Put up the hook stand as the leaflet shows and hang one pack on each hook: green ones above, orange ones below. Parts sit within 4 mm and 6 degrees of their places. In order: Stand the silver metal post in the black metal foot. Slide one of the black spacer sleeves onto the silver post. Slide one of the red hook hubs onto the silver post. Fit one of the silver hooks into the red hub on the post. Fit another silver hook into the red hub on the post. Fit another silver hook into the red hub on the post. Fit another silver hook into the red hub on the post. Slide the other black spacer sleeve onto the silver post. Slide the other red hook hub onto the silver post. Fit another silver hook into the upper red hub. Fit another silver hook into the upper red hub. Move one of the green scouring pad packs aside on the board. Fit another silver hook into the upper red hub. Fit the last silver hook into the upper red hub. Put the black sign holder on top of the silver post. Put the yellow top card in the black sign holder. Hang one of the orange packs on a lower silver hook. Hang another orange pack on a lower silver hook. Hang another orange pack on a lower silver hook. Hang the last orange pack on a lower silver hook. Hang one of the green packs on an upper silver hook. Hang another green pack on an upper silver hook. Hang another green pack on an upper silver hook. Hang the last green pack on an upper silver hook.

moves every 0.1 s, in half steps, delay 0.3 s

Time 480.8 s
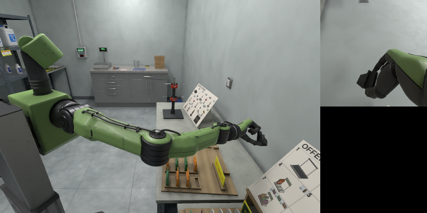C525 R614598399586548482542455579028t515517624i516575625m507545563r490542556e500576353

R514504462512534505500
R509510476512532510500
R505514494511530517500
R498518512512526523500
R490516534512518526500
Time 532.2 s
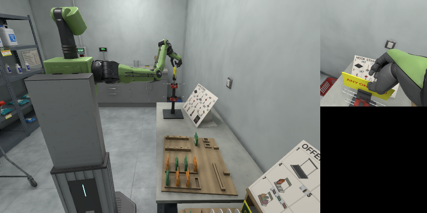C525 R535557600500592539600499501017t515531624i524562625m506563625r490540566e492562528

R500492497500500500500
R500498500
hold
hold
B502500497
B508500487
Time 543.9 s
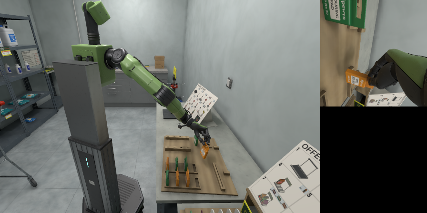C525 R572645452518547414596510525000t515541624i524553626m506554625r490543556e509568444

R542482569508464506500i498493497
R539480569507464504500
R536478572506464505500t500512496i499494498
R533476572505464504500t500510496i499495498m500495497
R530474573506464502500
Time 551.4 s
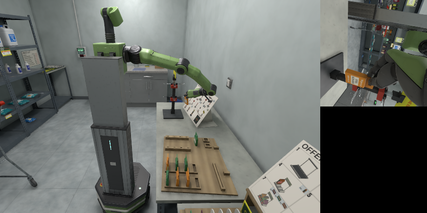C525 R560615569477545586404500474000t515541625i524553626m506554625r490543556e540548531

R505530588500530500500t501514495
R503520571502524501500
R503512549502516501500
R502506525500510500500
Rt501512496i499494498m500494497
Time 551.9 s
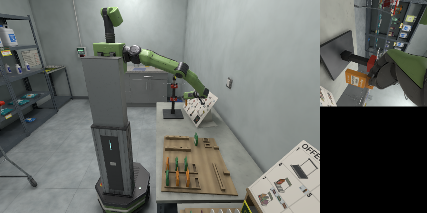C525 R562627592501545589400502500000t515541624i524553625m506554625r490543556e538554530

R500500500t500510497i499495499m500495498
hold
hold
hold
R498500499
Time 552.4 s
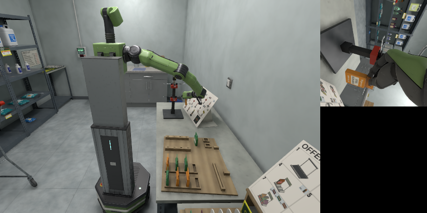C525 R563628599507545589400501508000t515541625i524553626m507554625r490543556e538556531

R500500497
hold
hold
hold
R493500502506502505500
R489500504511504509500
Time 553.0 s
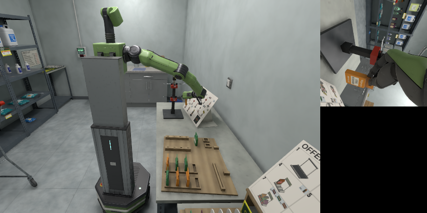C525 R563628598507545589400501508000t515541625i524553626m507554625r490543556e538556531

R485500503511502509500
R480500499508498506500
R478502498505496504500
R477504499503496503500t501510496
R477504499500494503500
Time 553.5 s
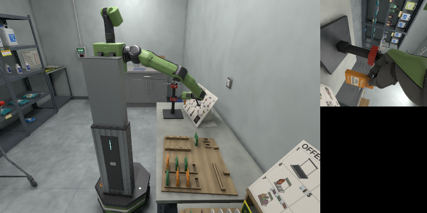C525 R560628599506540592401495509000t515541625i524553626m507554625r490543556e536559529

R477502499500494503500
R477500499502494501500
R478502498502494501500
R477502499498492499500
R480502499497490495500
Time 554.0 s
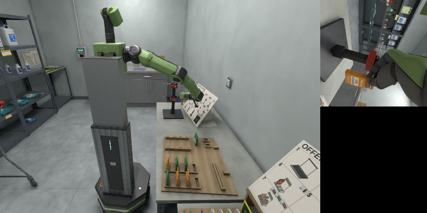C525 R554629598501538593400493504000t515540624i524553626m507554625r490543556e535560528

R487502500
R494500500498498499500
hold
hold
R502498501498498496500
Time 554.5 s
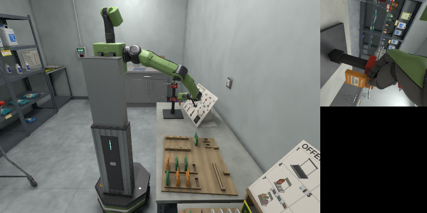C525 R549630598497539592400495499000t515540624i524553626m507554625r490543556e536558528

R500498503497496495500
hold
hold
hold
Rt501508498i499497498m499496498
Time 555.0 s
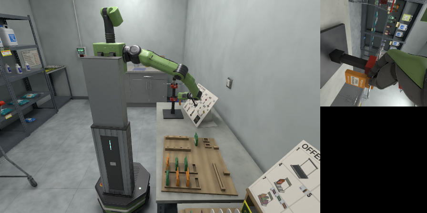C525 R549630599496541591400497497000t515540624i524553626m507554625r490543556e537556529

Rt500503499i500499499m500499499
Rt500499500i500501500m500501500
Rt500498500i500502500m500502500
Rt500497500i500503500m500503500
Rt500496500i500504500m500504500
Rt500493500i500509500m500507500r500498504
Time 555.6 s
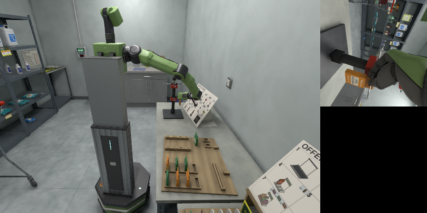C525 R549630599496541591400497497001t515539625i524554626m507555625r490543556e537556529

Ri500507500r500497506
Rr500497507
Ri500501500r500499505
Rr500500504
hold
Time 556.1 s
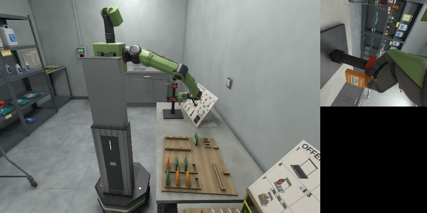C525 R549630599496541591400497497016t515532625i524563626m506562625r490541560e537556529

Rr500500502
R502496491502498501500
R503492481502494501500
R502488470502492504500
R502486463503492505500
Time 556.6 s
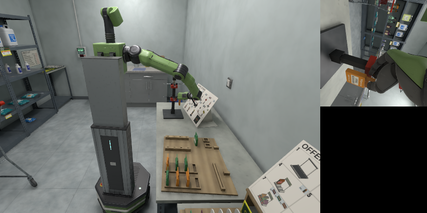C525 R549629598496540591400497497017t515531625i524563626m506563625r490540566e537556529

R503484459503492505500
R503482456503492505500
R501484464503492505500
R499488476
R499494489500498503500
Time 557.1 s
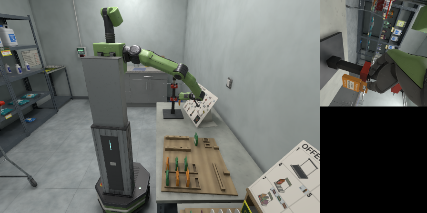C525 R550626589488538592401493490017t515531625i524563626m506563625r490540566e537555528

hold
R499500502500500500500
hold
hold
R500498500
Rt500498500i500502500m500499500
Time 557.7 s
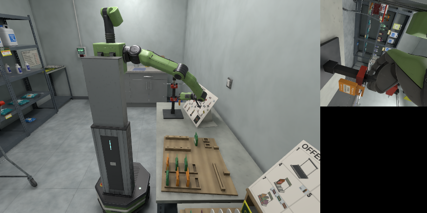C525 R550624585484537592401490486017t515531625i524563626m506563625r490540566e537555527

Rt500490502i499512503m499494496
Rt499475502i498527502m499482477
Rt500467500i495535499m499482461
Rt500467497i492530496m501488460
Rt501478496i494518496m501499474
Ri496507497m501500487
hold
Ri499501500
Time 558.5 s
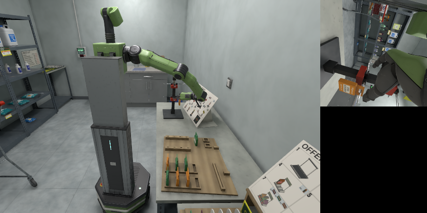C525 R550624585484537592401490486057t515499626i519599626m506543588r490540566e537555527

Rm500500499
hold
hold
hold
hold
hold
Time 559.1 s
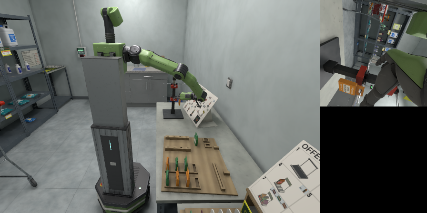C525 R550624585484537592401490486072t515488623i515606624m506543575r490540566e537555527

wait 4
B499500500
B494500499
B488500497
B481500496
B473500495
B466500494
B460500492
B455500491
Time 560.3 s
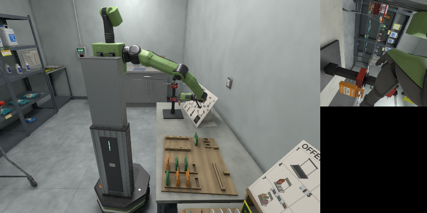C525 R550624579485537592401490487072t515488623i515606624m506543575r490540566e536555521

B450500490
B445501488
B440501486
B436501487
B433501488
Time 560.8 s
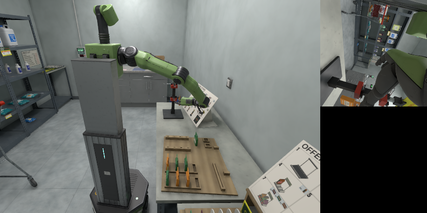C525 R549624553487537592401490490072t515488623i515606624m506543575r490540566e533555496

B431501486
B430501486
B428501486
B427501486
B427501485
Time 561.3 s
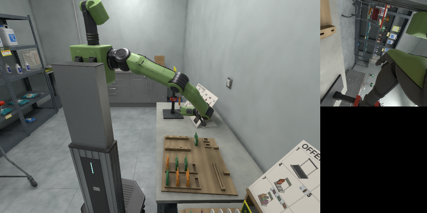C525 R544624506493537593401490496072t515488623i515606624m506543575r490540566e524555446

B429501485
B430501485
B431501486
B435501487
B439501488
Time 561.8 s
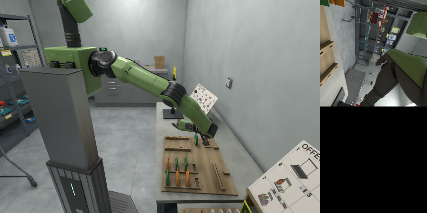C525 R537624465497536593400490501072t515488623i515606624m506543575r490540566e516555410

B443501489
B446501490
B452500491
B458500492
B464500492
